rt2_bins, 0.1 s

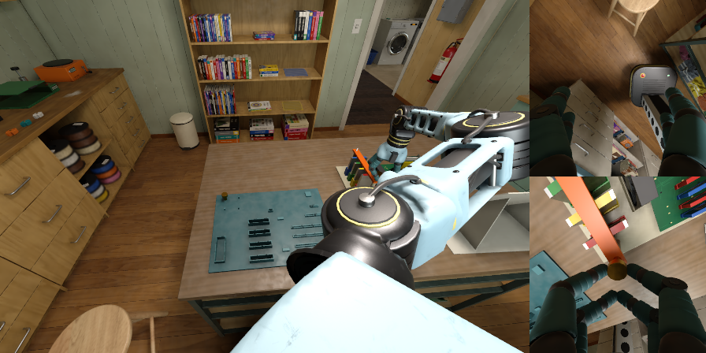R 59 -736 155, -1 8 -100, -98 -20 0, 19, tips 18 -18 131, 19 17 131, -19 5 127, -19 -7 127. L 299 357 231, 0 0 -100, 0 -100 0, 112, tips 19 66 131, 19 -66 131, -19 -66 131, -19 66 131. Base. Head -55 44. Camera 97 -68 660, 41 -59 -70, -82 -57 0

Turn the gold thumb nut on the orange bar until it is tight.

0 131 127 128 128 128 86 245 128 128 128 128 128 128 128 128 128 128 128 128 128 128 128 128 128 128 0 128 128 128 128 128 128 128 128 128 128 128 128 128 128 128 128 128
